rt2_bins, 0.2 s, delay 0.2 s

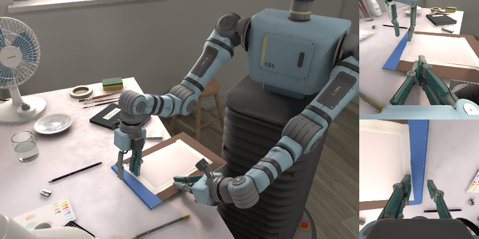R 513 -296 786, 18 -4 -98, 96 -23 18, 39. L 472 -131 785, -9 -88 -46, -99 11 0, 0. Camera 1026 258 1459, -69 -48 -55, -57 82 -1

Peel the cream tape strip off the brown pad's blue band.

0 124 129 125 128 127 129 174 128 128 128 128 128 128 255
